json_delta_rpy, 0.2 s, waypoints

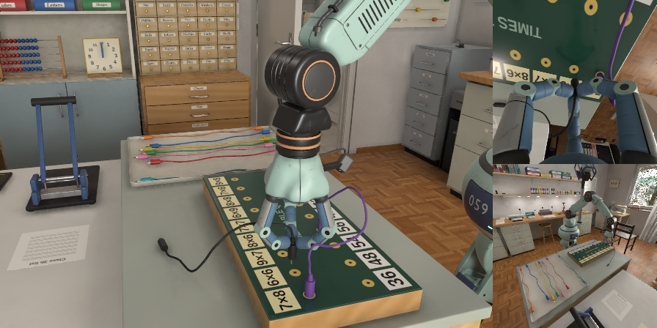R 560 113 95, 0 0 -100, 25 97 0, 8, tips 0 -11 131, 12 5 132, -12 5 132. Base. Camera 765 611 436, -24 -90 -37, -97 26 0

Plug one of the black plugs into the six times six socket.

{"arm": {"position": {"x": -7.1, "y": -3.3, "z": -8.0}, "rotation": {"roll": -0.3, "pitch": -0.1, "yaw": -0.3}, "grip": 0.00, "thumb": {"thumb_x": 0.0, "thumb_y": 4.0, "thumb_z": -3.0}, "index": {"index_x": -8.5, "index_y": -3.5, "index_z": -5.5}, "middle": {"middle_x": 8.5, "middle_y": -3.4, "middle_z": -5.5}}, "base": {"forward": -0.1, "left": 0.6, "turn_left": 0.0}}
